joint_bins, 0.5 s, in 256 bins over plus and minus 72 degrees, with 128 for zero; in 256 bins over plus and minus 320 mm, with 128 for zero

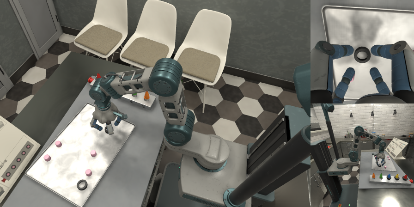R joints 2 -3 10 118 0 52 -37, 553 -3 59, 0 0 -100, 79 61 0, 56, tips 0 -38 157, 38 0 157, 0 38 158, -38 0 157. Torso joints 583. Base. Camera 228 496 993, 13 -59 -79, -96 -28 5

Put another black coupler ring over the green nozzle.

128 128 133 131 128 120 128 68 128 131 128 126 128 128 128 125 128 131 128 128 128 128 128 128
